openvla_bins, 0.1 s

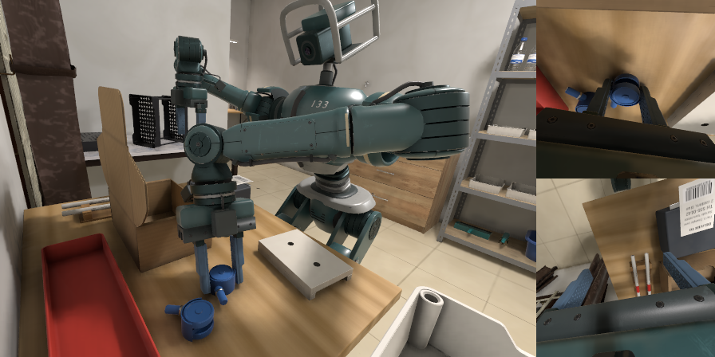R -216 -126 709, -8 95 31, 66 29 -70, 110. L -72 157 400, 8 100 5, 87 -9 49, 42. Base. Camera 296, 8 -95 -31

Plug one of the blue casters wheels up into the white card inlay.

128 128 128 128 128 128 255 129 122 127 129 128 129 91 128 128 128
